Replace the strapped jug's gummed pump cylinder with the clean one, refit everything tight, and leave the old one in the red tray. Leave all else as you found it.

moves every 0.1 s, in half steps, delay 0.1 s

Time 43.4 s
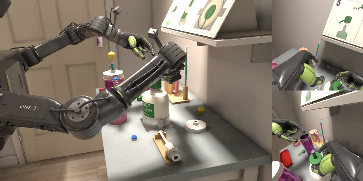C520 R516563455448567553572500569027t515518625i515574625m506545562r490543556l478542551e464562377 L509545479557567452436500424034t514487624i515419626m507456574r490460566l478461559e422528544

R497498497500510500500t500498500i501502500
R497498497500520500500t501496500i501504500
R494498496500540500500t501493500i500507500m500499504r500499502l500499502
R492500495498560501500t500494500i499507500m500498507r500499504l500499503
R485500495498572501500t500498500i500502500m500499508l501497504
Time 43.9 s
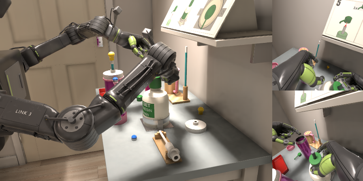C520 R516563454466567565589501546037t515511625i515582625m506544566r490541558l478541553e460567366 L509545479557567452435500424034t514487624i515419626m507456574r490460566l478461559e422528545

R484498498500578500500t500501500i500499500m500500506r500499506l501499505e481518456
R485498499500580500500t500502500m500500505e490518487
R486498503500582500500r500500504l500500503
R487498505498590501500r500500502
R487496505500598500500r500500502l500500502e529480581
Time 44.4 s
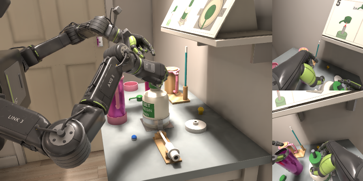C520 R514563454519568571596501473035t515512625i515581625m506543574r490540565l478539558e459569363 L509545479557567452436500424034t514487624i515419626m507456574r490460566l478461559e422528544

R489494504499580498500e527476580
R491494505499550498500e517480556
R496498501498524501500e509488533
hold
hold
